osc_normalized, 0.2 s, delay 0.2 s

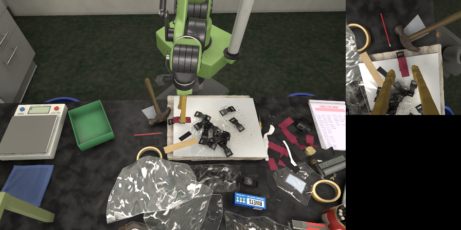R 450 291 843, 0 0 -100, -69 -73 0, 44. Camera 814 579 1510, -41 -38 -83, -68 73 1

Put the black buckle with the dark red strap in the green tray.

[0.000, -0.005, -0.106, 0.001, 0.001, 0.014, 0.09]
